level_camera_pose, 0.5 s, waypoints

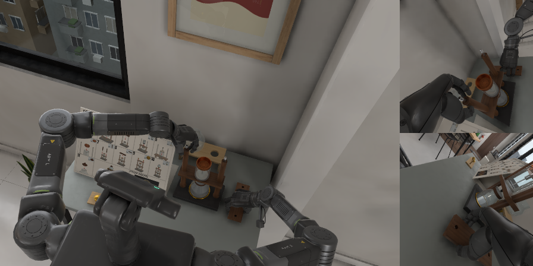R 269 1274 666, 5 99 16, -95 0 30, 52, tips 15 13 125, 24 81 125, 6 81 125, -10 42 56, -22 42 51. L 41 1026 771, 2 100 1, -84 2 -53, 24, tips 15 -27 124, 24 -66 126, 6 -66 125, -10 -40 61, -22 -40 55. Base. Camera 2037, 7 76 64, 100 -9 0
R567818417505599516405500530052t500500500i500500500m500500500r500500500l500500500 L510756443502600501416502447024t500500500i500500500m500500500r500500500l500500500 B500500500

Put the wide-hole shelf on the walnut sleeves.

R563792414510599514419500559038t502525495i499485498m499486497r499501500 L509749443502600501416502446024r500500504l501500503
